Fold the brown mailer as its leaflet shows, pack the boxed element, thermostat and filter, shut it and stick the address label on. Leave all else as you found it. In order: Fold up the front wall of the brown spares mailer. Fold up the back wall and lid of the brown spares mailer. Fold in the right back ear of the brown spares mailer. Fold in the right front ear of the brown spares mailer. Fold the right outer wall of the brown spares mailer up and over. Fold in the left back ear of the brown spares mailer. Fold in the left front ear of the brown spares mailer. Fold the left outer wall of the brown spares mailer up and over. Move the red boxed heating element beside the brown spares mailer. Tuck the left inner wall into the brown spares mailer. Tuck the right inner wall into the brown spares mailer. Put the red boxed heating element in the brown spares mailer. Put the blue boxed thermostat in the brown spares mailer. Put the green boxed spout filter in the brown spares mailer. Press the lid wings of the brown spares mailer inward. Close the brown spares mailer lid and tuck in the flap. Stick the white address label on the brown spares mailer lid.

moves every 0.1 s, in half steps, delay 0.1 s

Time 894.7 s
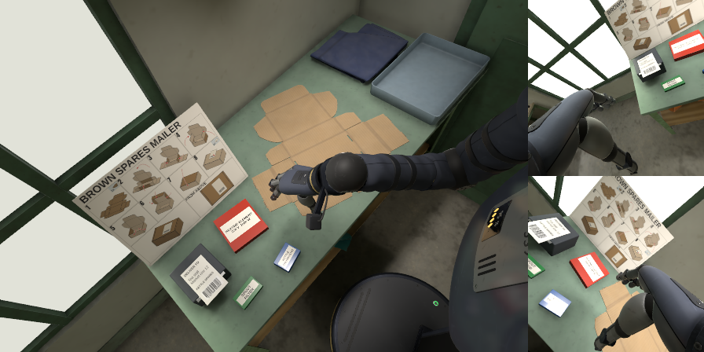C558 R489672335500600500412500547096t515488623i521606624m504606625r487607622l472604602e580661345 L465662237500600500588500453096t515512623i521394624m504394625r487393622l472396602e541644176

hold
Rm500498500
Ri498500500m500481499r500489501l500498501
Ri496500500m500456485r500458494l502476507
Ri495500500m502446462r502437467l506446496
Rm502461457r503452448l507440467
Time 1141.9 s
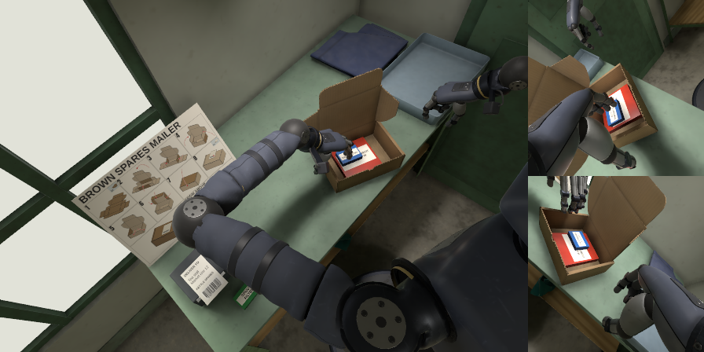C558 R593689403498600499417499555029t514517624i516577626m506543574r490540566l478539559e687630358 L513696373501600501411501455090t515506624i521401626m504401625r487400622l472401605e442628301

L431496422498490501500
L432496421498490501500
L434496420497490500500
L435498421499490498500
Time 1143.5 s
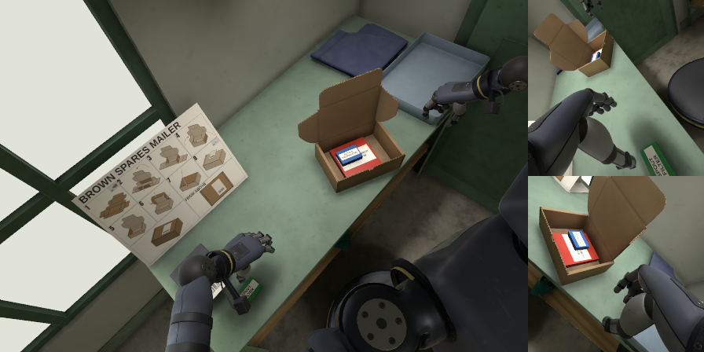C558 R593689403498600499417499555029t514517624i516577626m506543574r490540566l478539559e687631358 L458697302500600501433501426090t515506624i521401626m504401625r487400622l472401605e455631210

L466564455498492501500
L481568479
L492536493
hold
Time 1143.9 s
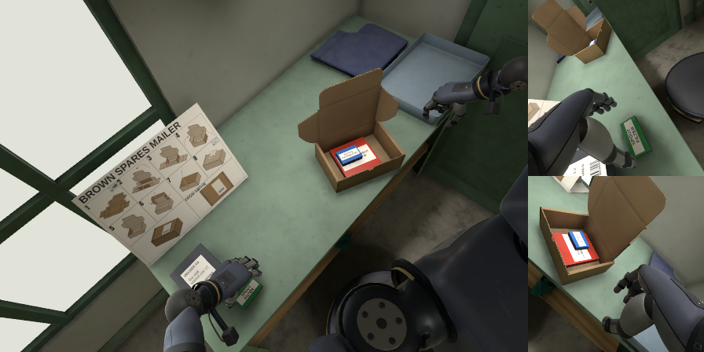C558 R593689403498600499417499555029t514517624i516577626m506543574r490540566l478539559e687630358 L452709294500600500436500423090t515506624i521401626m504401625r487400622l472401605e456631208

hold
hold
hold
L500520500t500507498i500492498m500492499r500492499l500494497
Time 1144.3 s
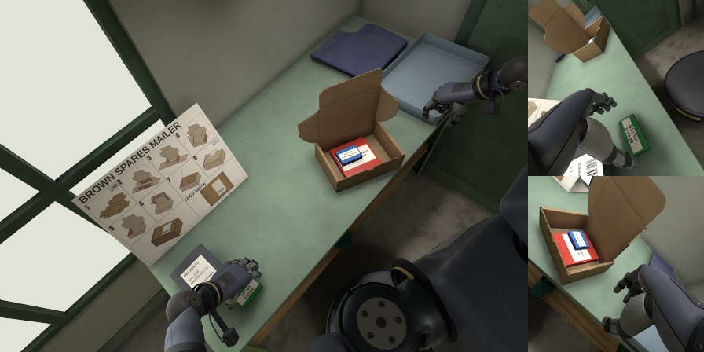C558 R593689403498600499417499555029t514517624i516577626m506543574r490540566l478539559e687630358 L452709294500600500436500423090t515506624i521401626m504401625r487400622l472401605e456631208

L501538502
L501546502t500506499m500494500
L502544499
L500544497
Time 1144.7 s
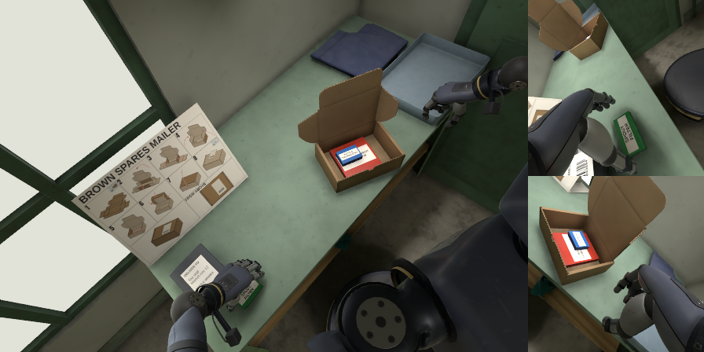C558 R593689403498600499417499555029t514517624i516577626m506543574r490540566l478539559e687630358 L452716294500600500436500423096t515513623i521393624m504393625r487392621l472395602e453631212

L500542500
L500526500
L500508500
hold
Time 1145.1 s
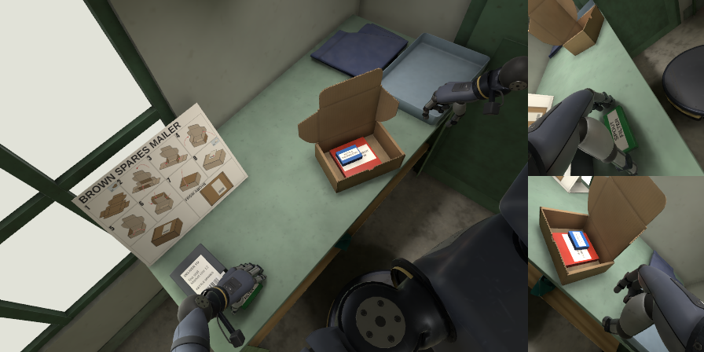C558 R593689403498600499417499555029t514517624i516577626m506543574r490540566l478539559e687630358 L452723294500600500436500423096t515513623i521393624m504393625r487392621l472395602e451631214

hold
Lt500495502i500504502m500505501r500504501l500503502
hold
Lt500495501m500505500r500505501
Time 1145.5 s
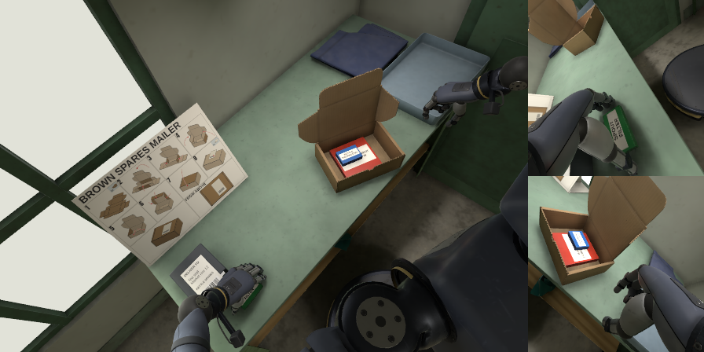C558 R593689403498600499417499555029t514517624i516577626m506543574r490540566l478539559e687630358 L452723294500600500436500423096t515512623i521394624m504394625r487393621l472396602e451631214

Lt500494501i500505501m500504500r500505500l500503502
Lt500495500i500506500m500504500r500504500l500504502
Lt500495500i500505500m500505500r500504500
Lt500496500i500504500r500505500
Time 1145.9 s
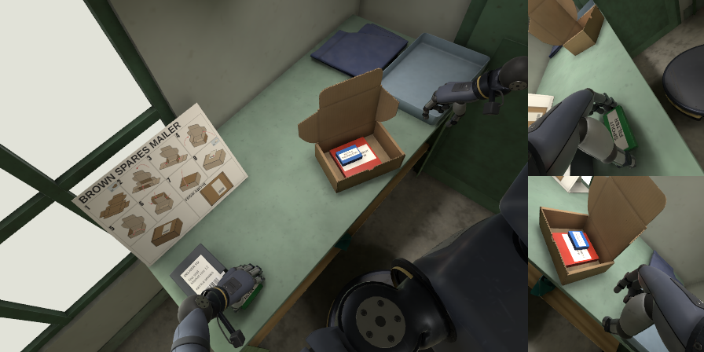C558 R593689403498600499417499555029t514517624i516577626m506543574r490540566l478539559e687630358 L452723294500600500436500423088t515504625i521402626m504400625r487400622l472400605e451631214

Lt500496500i500505500m500505500
Lt500496500m500505500r500505500
Lt500496500i500504500m500505500r500505500l500501500
Lt500501500i500499500m500505500r500505500
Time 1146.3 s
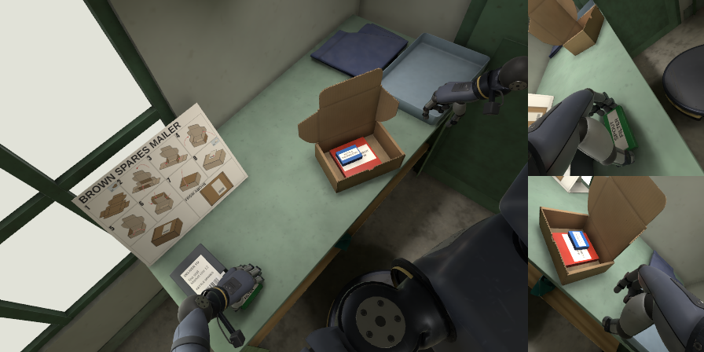C558 R593689403498600499417499555029t514517624i516577626m506543574r490540566l478539559e687630358 L452723294500600500436500423078t515500624i521407625m504406625r487405622l472402605e451631214

Lt500497500i500501500m500501500r500505500l500498499
Lt500489501i500505501m500501500r500501500l500505502
Lt500481501i500509501m500502500r500501500l501508504
Lt500480500i500509500m500504500
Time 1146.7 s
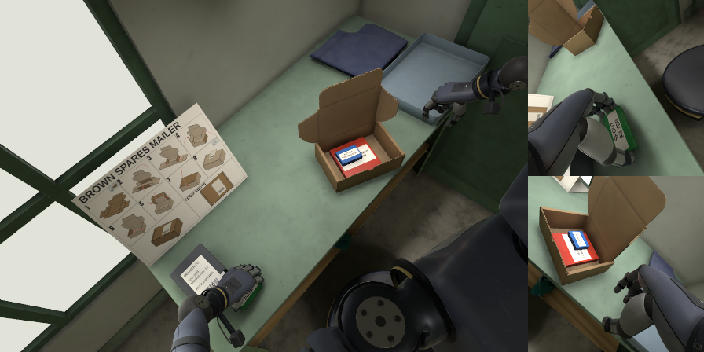C558 R593689403498600499417499555029t514517624i516577626m506543574r490540566l478539559e687630358 L452723294500600500436500423076t516499625i521408626m504408625r487408622l472405607e451631214

Li500509500
L501488502e507506492
L500466500t499483500r501503500
L501438502i500510501
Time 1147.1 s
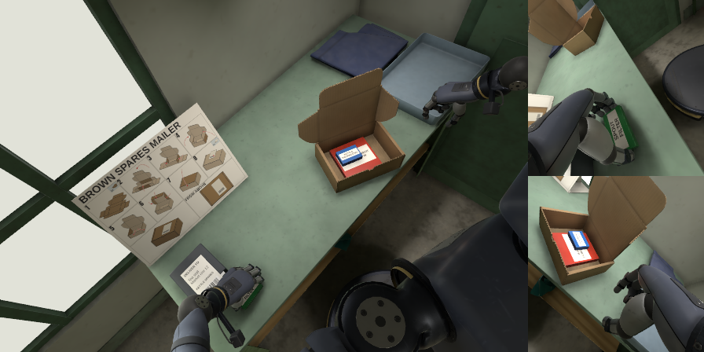C558 R593689403498600499417499555029t514517624i516577626m506543574r490540566l478539559e687631358 L452722294500600500436500423075t516498625i521408625m504407625r487407621l473410609e452632214

L506412505
L516404518500504500500
L529412538499506498500
L543434560499510498500
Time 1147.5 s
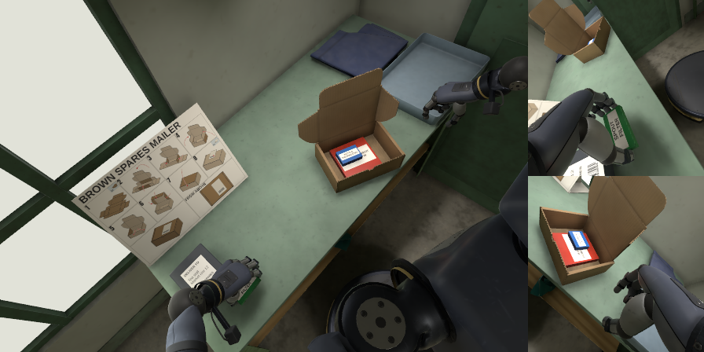C558 R593689403498600499417499555029t514517624i516577626m506543574r490540566l478539559e687631358 L454703296500600501435500424075t516498625i521408626m504407625r488407621l473410609e456631209

L554462577500512500500
L561484587500514500500
L565494589500514500500
L564496587500512500500
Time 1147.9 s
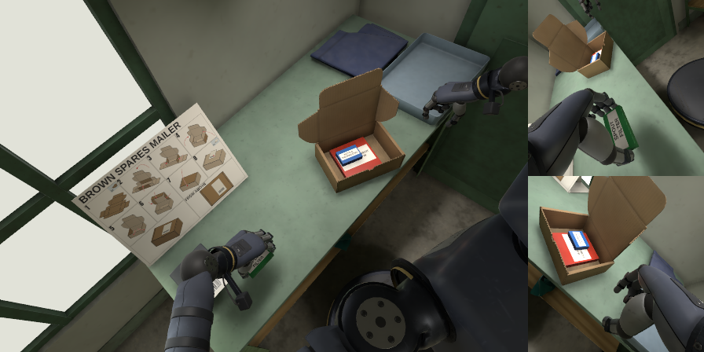C558 R593689403498600499417499555029t514517624i516577626m506543574r490540566l478539559e687631358 L464696311500600500429500429075t516498625i521408626m504407625r488407621l473410609e447630219

L565496586502512499500
L565498586502514499500e457494615
L564498587502514499500e466492624
L564498587502514499500e476492627
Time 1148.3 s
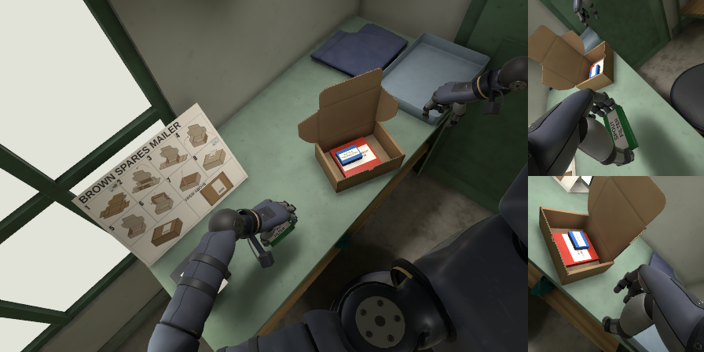C558 R593689403498600499417499555029t514517624i516577626m506543574r490540566l478539559e687630358 L480695332500600500422500438075t516498625i521408626m504407625r488407621l473410609e435629250

L565498586500514500500e487494625
L570498582501512502500e498494622
L575498576503512500500e507496615
L582500571502510499500e517500615
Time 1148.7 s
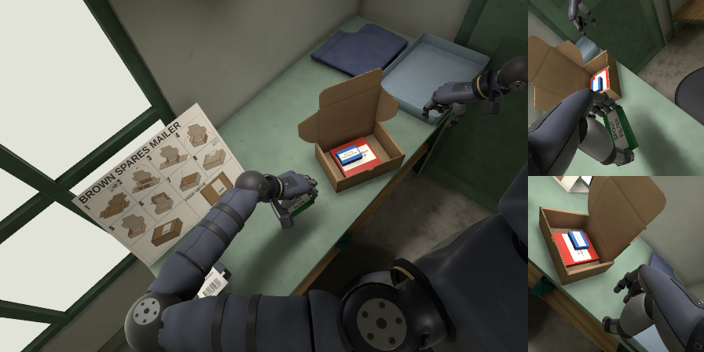C558 R593689403498600499417499555029t514517624i516577626m506543574r490540566l478539559e687630358 L493695348500600499417499445075t516498625i521408626m504407625r488407621l473410609e434628270

L585500566502510499500e525500612
L588502563502510499500e533500606
L587502562502510499500e540500603
Re502504499 L587502562501510502500e548500599
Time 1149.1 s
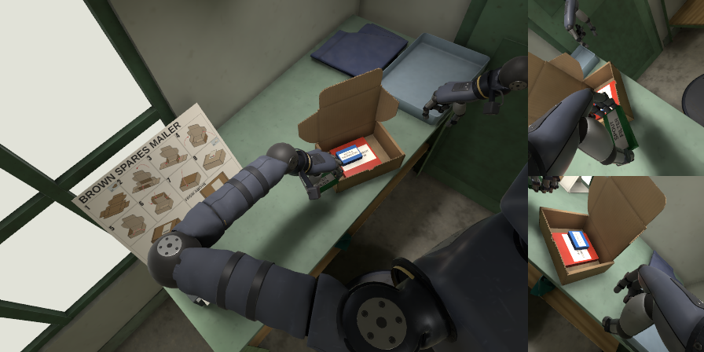C558 R593690403498600499417499555029t514517624i516577626m506543574r490540566l478539559e687631358 L513696364500600499412500453075t516498625i521408626m504407625r488407621l473410609e442628300

L589500561501510502500e554502597
L590502559502510499500e559506591
L589502561502510499500e566508583
L585508559502510499500e567512575
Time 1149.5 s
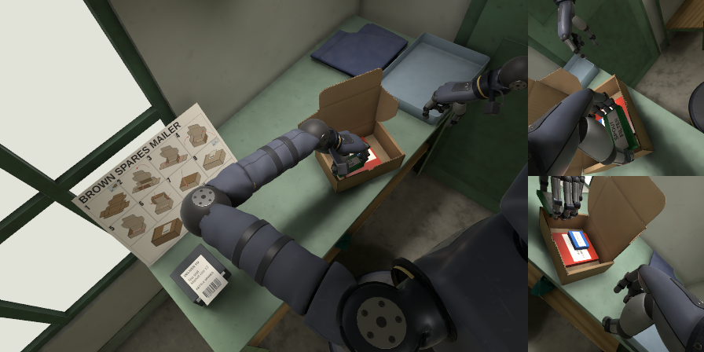C558 R593689403498600499417499555029t514517624i516577626m506543574r490540566l478539559e687630358 L532696377500600500409500460075t516498625i521408626m504407625r488407621l473410609e455629320

L578520553502508499500
L557524539502506499500
L526512518
hold
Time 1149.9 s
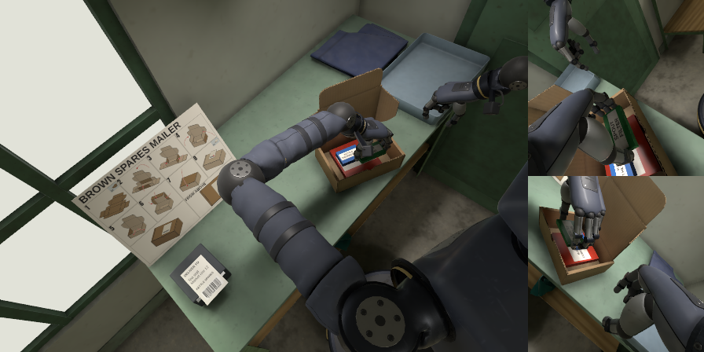C558 R594689403497600499417499555029t514517624i516577626m506543574r490540566l478539559e687631358 L547700388500600499406500465075t516498625i521408626m504407625r488407621l473410609e466633330

hold
hold
hold
L501518502
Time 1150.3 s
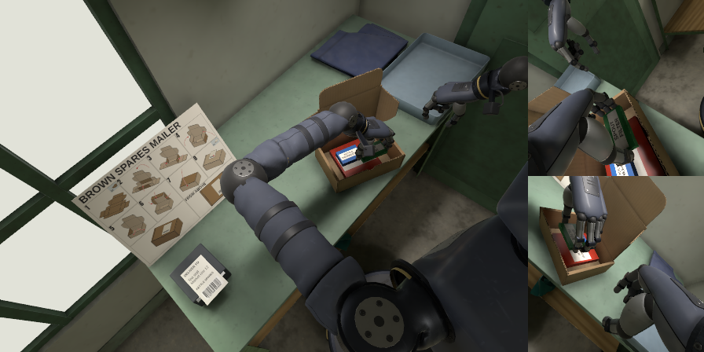C558 R593689403498600499417499555029t514517624i516577626m506543574r490540566l478539559e687631358 L547700387501600500406501465075t516498625i521408626m504407625r488407621l473410609e466633330

L502536499
L500546497
L499546498t499483500m501505500r500503501
L500544500
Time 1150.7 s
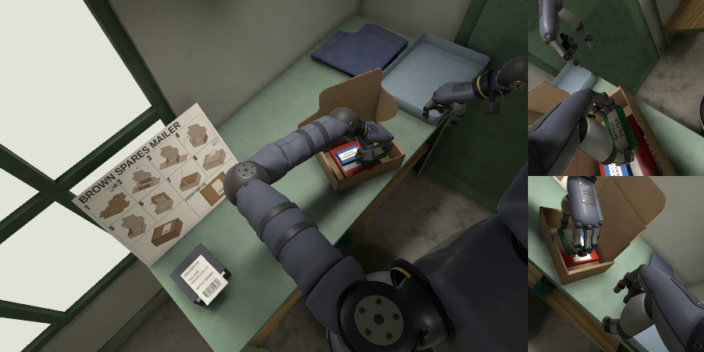C558 R593689403498600499417499555029t514517624i516577626m506543574r490540566l478539559e687631358 L547707387501600500406501465075t516498625i521408626m504407625r488407621l473410609e467638330

L500542500e511520504
L500532500r500502500
L500522500
L500518500
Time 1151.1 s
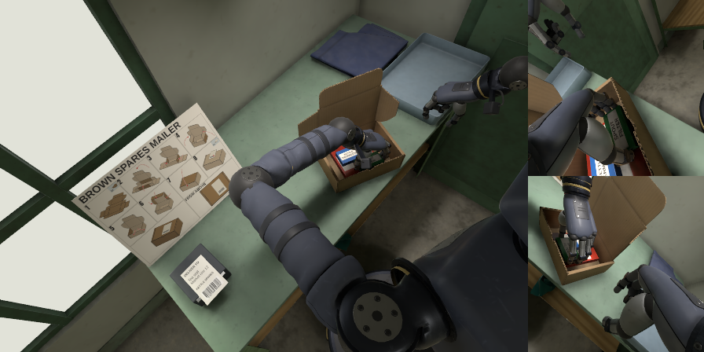C558 R593689403498600499417499555029t514517624i516577626m506543574r490540566l478539559e687630358 L547714387501600500406500465075t515498625i521408626m504407625r488407622l473410609e468641331

L499516498
L499510498
hold
hold
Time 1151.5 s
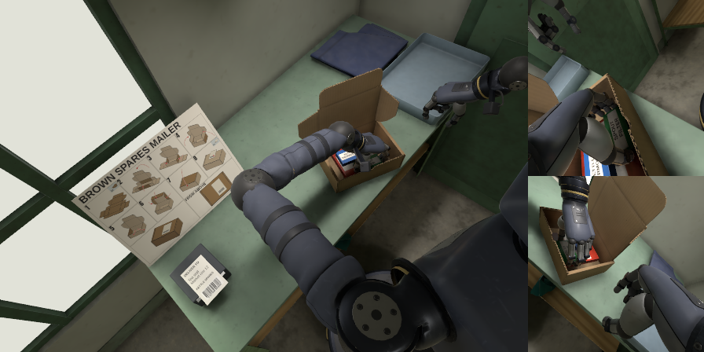C558 R593689403498600499417499555029t514517624i516577626m506543574r490540566l478539559e687630358 L547718387501600500406501465075t515498625i521408626m504407625r487407622l473410609e468643331

R500506507503488508500t501492500i500508499 Lt500492500i500505500m500503500r500501500
R502514516504476515500 L500496500t501500500i500501500m500501500r500501500
R505518519503470518500 L500462500t500501500i500498500m500498500r500498500l500499500
R505516519505470519500t500497500 L498424501t500502500i500497500m500497500r500497500l500497499
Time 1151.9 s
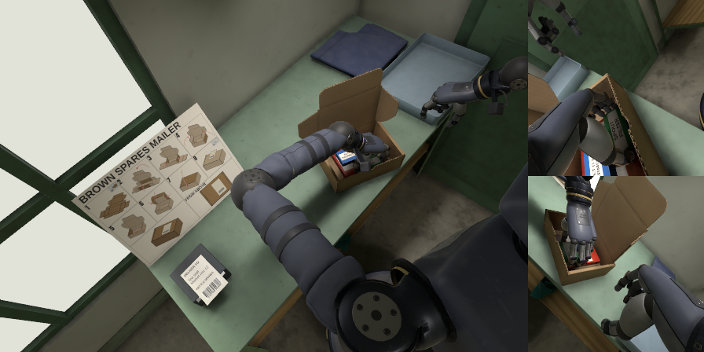C558 R593691405491600500411492545039t515510624i515584625m506543574r490540566l478539559e688631357 L547717387500600500406500465077t515500624i521407625m504407625r487407622l473410609e468642330

R505516519505472519500 L489408498t500503500i500496500m500496500r500495500l500496499e478446491
R505518519505472519500 L474416495502500496500t500508500i500493500m500493500r500492500l500492496e466454478
R503518520506470518500e491508514 L444444495503500488500r500494500l500492496e449490456
R501516522506470518500 L417474493505500481500i500497500m500496500e435522434
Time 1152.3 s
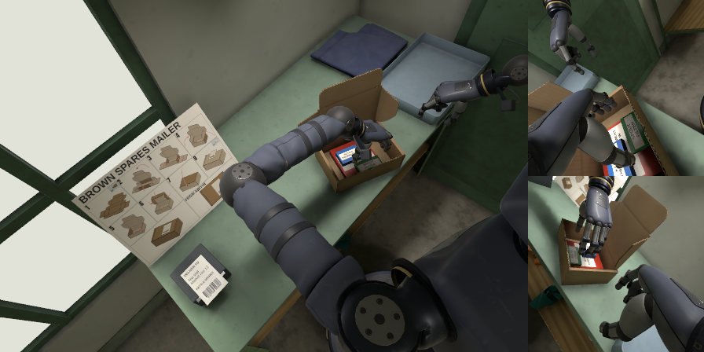C558 R594695409477597499406478525041t515508624i515585625m506543574r490540566l478539559e687632359 L543699387503600502406503465091t515506625i521399626m504400626r487399622l473406607e460634325

R500516520505470519500 L403490491507500480500t500501500l499493497
R500518520505470519500 L400498488507500480500
R503516520505470519500 L402498489507500480500
R503514518506472518500 L410500491507500482500
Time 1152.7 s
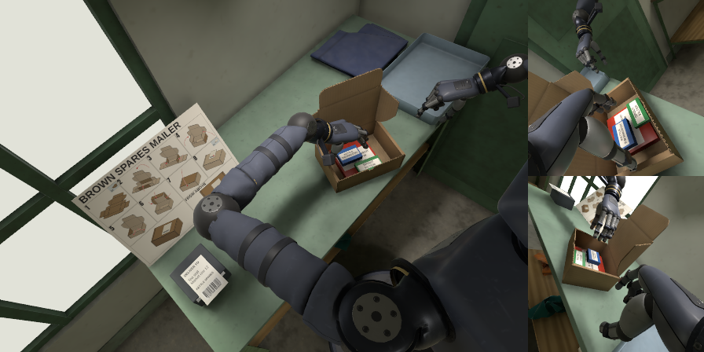C558 R594698414464593496407464503041t515508624i515585625m506543574r490540566l478539559e683636364 L523696385518598507408519465095t515508624i521398626m504398626r487398622l473399604e448643309

R501508512504484512500 L444500495504500489500
hold
L500500500
hold
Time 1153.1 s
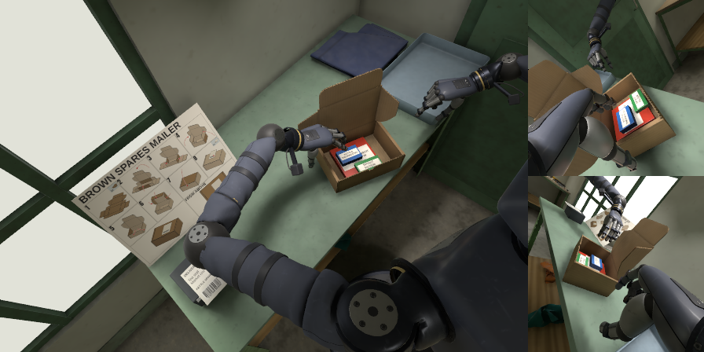C558 R594700416458591494410458493041t515508624i515585625m506543574r490540566l478539559e681638366 L514696384525596510410526466095t515508624i521398626m504398626r487398622l472399604e446646304

hold
hold
Li499499500m500501500
R500500500 Lt500501499i498498499m500514499r500507500l500501501
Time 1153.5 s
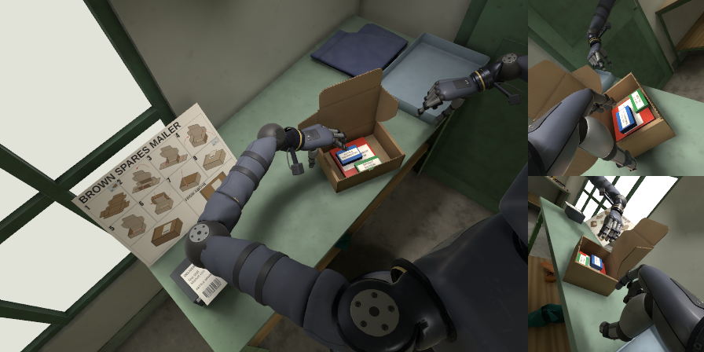C558 R594700416458591494409458494041t515508624i515585625m506543574r490540566l478539559e681638366 L514696384524597510410526466095t515508624i521398626m504398626r487398622l472399604e446646304

Lt500503499i496498499m500543484r500536494l502520506
Lt500504499i495496498m501553461r502556472l505550496
Lm502537455r503548449l507558469
Lm502514468r503523457l504536454
